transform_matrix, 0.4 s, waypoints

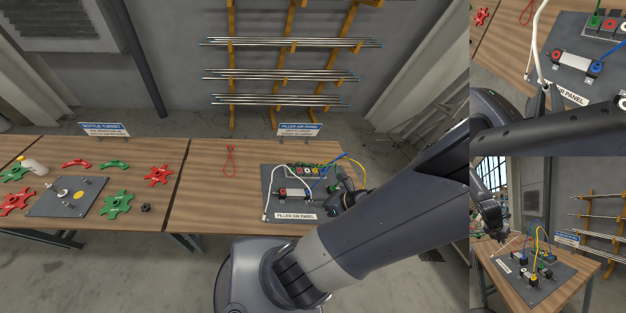R 299 -135 171, 30 52 -80, 68 -70 -19, 13. Base. Head 4 50. Camera 17 158 767, 64 4 -76, 7 -100 0
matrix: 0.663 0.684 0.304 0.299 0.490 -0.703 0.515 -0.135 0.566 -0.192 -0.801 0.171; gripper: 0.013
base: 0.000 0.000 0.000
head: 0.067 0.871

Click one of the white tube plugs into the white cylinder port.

matrix: 0.600 0.410 0.687 0.310 0.218 -0.910 0.352 -0.234 0.770 -0.062 -0.635 0.128; gripper: 0.000
